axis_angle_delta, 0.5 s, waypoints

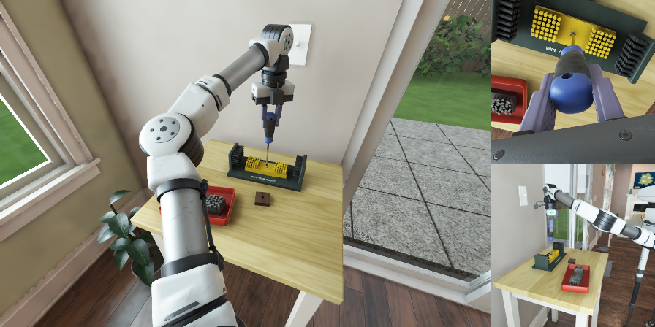R 789 -238 212, 1 -1 -100, -2 -100 1, 32. Base. Head -14 38. Camera 253 -21 502, 76 -19 -62, -25 -97 0

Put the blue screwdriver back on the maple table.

position: 0.1 0.0 0.5; rotation: 0.05 0.64 0.77 0.5; gripper: 2.9
base: 0.0 0.0 0.0
head: 0.1 0.0
